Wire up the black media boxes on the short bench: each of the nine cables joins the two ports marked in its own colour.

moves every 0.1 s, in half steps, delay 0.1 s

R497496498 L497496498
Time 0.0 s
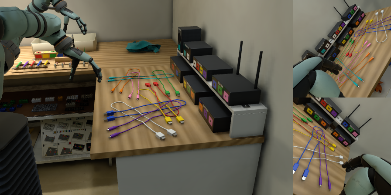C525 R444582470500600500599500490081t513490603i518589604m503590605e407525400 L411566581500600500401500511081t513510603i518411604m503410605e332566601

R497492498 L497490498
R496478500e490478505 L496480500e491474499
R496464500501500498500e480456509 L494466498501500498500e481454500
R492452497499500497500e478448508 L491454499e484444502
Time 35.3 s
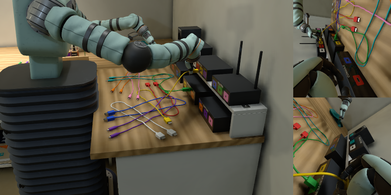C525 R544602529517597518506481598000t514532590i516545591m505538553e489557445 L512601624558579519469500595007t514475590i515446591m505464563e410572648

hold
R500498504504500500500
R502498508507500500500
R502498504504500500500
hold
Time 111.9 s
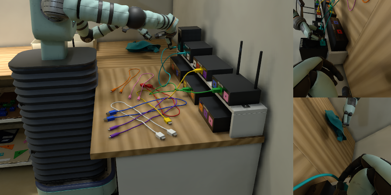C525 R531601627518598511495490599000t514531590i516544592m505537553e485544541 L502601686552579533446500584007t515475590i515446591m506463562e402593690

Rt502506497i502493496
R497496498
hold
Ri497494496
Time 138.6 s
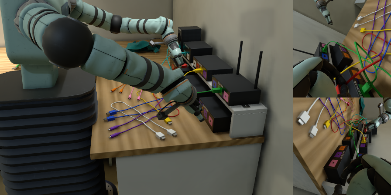C525 R538602432562579498503500600008t515524590i515554591m505536562e461528375 L536600539530595502476505597000t514470590i516458592m506462553e459561603

L523500505
hold
Lt502487493i503512491
Lt502491496i502508495
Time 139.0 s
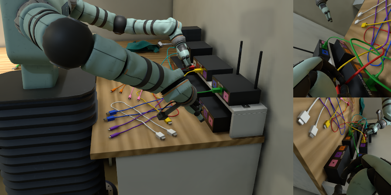C525 R539602432562579498503500600008t515524590i515554591m505536562e461528375 L542601539530595502478505597000t514470590i516458592m506462553e463561598

L499498502t501493497i501507496
hold
L501498503498500499500i501507495
L507498504494500498500
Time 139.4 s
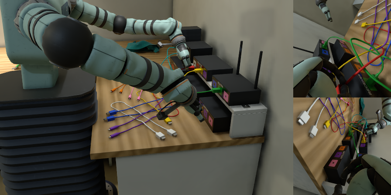C525 R538602432562579498503500600008t515524590i515554591m505536562e461528375 L542601540530595502478505597000t514471591i518458592m506462553e463561598

L507498504493500500500
L503498502
L503498502
L503496502
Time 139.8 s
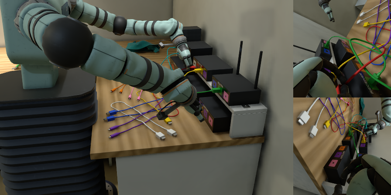C525 R538602432562579498503500600008t515524590i515554591m505536562e461528375 L544601540530595499478509597000t514471591i517458592m506462553e463562598

L503496502
L508496503t502491496i501508494
L512496503t502490495i501510493
L515496503t502488494i502511492
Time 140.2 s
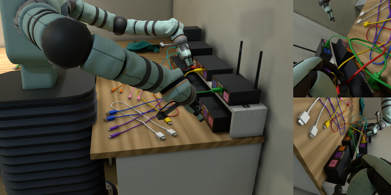C525 R538601432562579498503500600008t515524590i515554591m505536562e461528375 L544601540530595499478509597000t514471590i517458592m506462553e464562597

L515496503t501487494i502512492
Lt501485493i503513490
hold
hold
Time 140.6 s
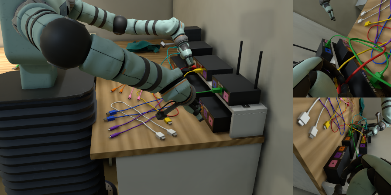C525 R538601432562579498503500600008t515524590i515554591m505536562e461529375 L545600540531595498478509597000t516471589i516458592m506462553e465561596

hold
L502500504
L493500503
L487502501
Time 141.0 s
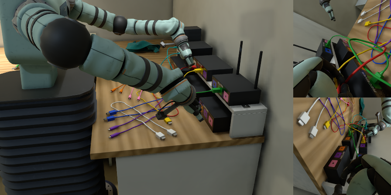C525 R538602432562579498503500600008t515524590i515554591m505536562e461529375 L545600540531595499478509597000t516471589i516458591m506462553e464561596

L484498499
L486494500t501487494i503512491
Lt500491497i502509494m500500499
Lt500493497i502507495
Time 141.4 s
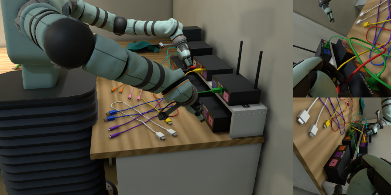C525 R539602432561579498503500600008t515524590i515554591m505536562e461528375 L543601540531595499478509597000t516470590i516458592m506462553e463562598

hold
hold
Li502508495
L500496500497500501500
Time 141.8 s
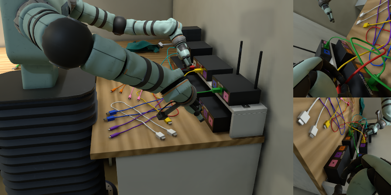C525 R538602432562579498503500600008t515524590i515554591m505536562e461528375 L543601540530595499478509597000t515470590i516457592m506462552e463562598

L503496499493500500500
L506496499491500499500
hold
L502496501
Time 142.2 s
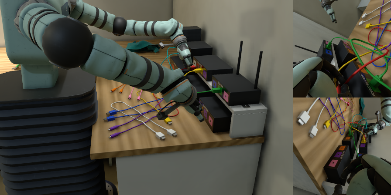C525 R538602432562579498503500600008t515524590i515554591m505536562e461528375 L544601539530595495478513597000t515470590i516457592m506462552e463563597

L503496502
L505496503
L508496505i502508494m500500501
L511498505t500490496i502509494
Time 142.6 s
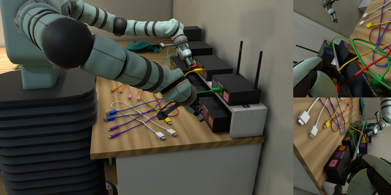C525 R538602432562579498503500600008t515524590i515554591m505536562e461528375 L545601539531595494478513597000t516470590i516458592m506462552e463563597

L516498505t500489495i502511493
L516496505t500487494i503512492
Lt500486493i503513490
Lt499485492i503514489
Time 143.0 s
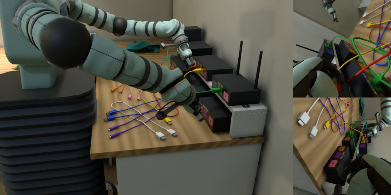C525 R538601432562579498503500600008t515524590i515554591m505536562e461529375 L545601540531595494478513597000t517471590i516458592m506462553e464563595

L513496506
hold
L507496507
L500496504
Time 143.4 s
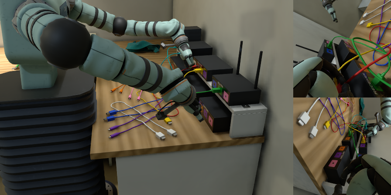C525 R538601432562579498503500600008t515524590i515554591m505536562e461529375 L545601540531595494478513597000t517471590i516458592m506462553e464563595

L492496502
L487496501
L486496500
Lt499489495i502510492
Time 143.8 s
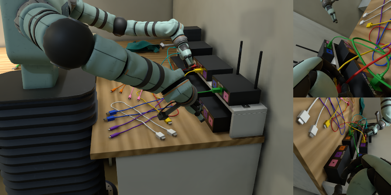C525 R539602432561579498503500600008t515524590i515554591m505536562e461528375 L544601540531595494478513597000t516470590i516458592m506462553e463563597

Lt499493497i502507495m500500499
hold
hold
L499496502495502504500
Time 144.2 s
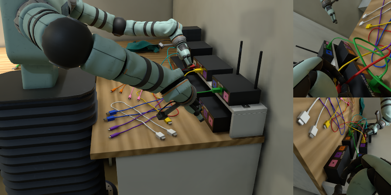C525 R538602432562579498503500600008t515524590i515554591m505536562e461528375 L543601540531595494478513597000t516470590i516457592m506462552e462563598

L498496503493506507500
L498496503491506511500
L499498502491506511500
L497498501492506509500
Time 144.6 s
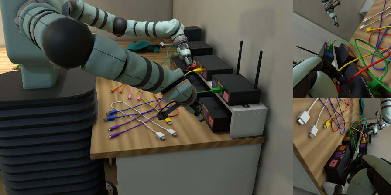C525 R538602432562579498503500600008t515524590i515554591m505536562e461528375 L543601540525596489480517597000t516470590i516457592m506462552e463563597

L497496501493504507500
hold
hold
hold
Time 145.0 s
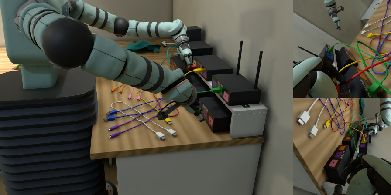C525 R538602432562579498503500600008t515524590i515554591m505536562e461528375 L543601540520597483482520596000t516470590i516457592m506462552e464563595

L501498503
L503498502
L502498501498500499500
L502498501
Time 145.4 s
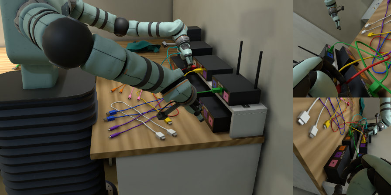C525 R538602432562579498503500600008t515524590i515554591m505536562e461528375 L544601540520597483482521596000t516470590i516457592m506462552e465563594

L503498502
L503496502
L505494503
L509496504t500491496i502509494m500500501
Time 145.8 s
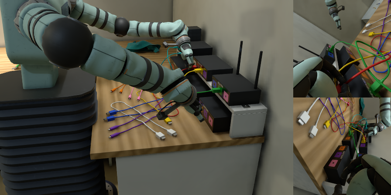C525 R538602432562579498503500600008t515524590i515554591m505536562e461528375 L545601540520596483482521596000t516470590i516457592m506462552e465563593

L511496505t500490495i502510493
L511496505t500489495i503512492
L511496505t500487494i503513491
Lt500486493i503514490
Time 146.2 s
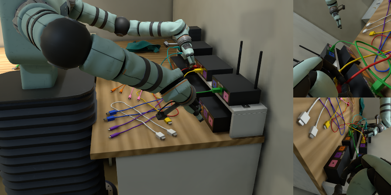C525 R538601432562579498503500600008t515524590i515554591m505536562e461528375 L546601540520596483482521596000t517470590i516457592m506462553e467562592

Lt500486492i504514489
hold
hold
L509498508
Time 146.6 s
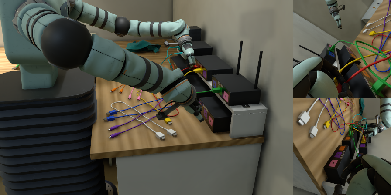C525 R538602432562579498503500600008t515524590i515554591m505536562e461529375 L546601540520596483482521596000t517470590i516457592m506462553e467562591

L511498509
L512498510
L514498511
L514498511
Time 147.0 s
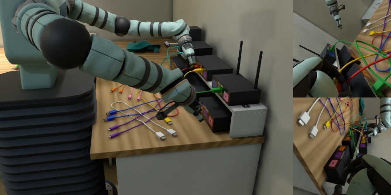C525 R538601432562579498503500600008t515524590i515554591m505536562e461529375 L546601540520596483482521596000t518470590i516457592m506462553e467562591

hold
L508498510
L501498506
L501498506
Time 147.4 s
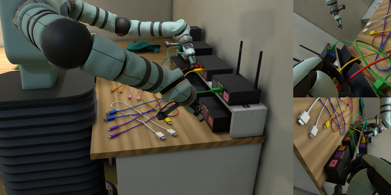C525 R538602432562579498503500600008t515524590i515554591m505536562e461529375 L547601540521596483482521596000t518470590i516457592m506462553e467562591

hold
hold
Lt499488494i503512491
Lt498494497i501503495m499500503
Lt497502500i499493499m500503506
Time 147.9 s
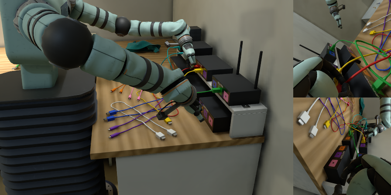C525 R538602432562579498503500600008t515524590i515554591m505536562e461528375 L547601540520596483482521596000t517470590i516457592m506462553e467562591

Lt497505501i499490500m500501508
Lt498507501i499490500
Lt498507501i499490501m500499504
Li499492501
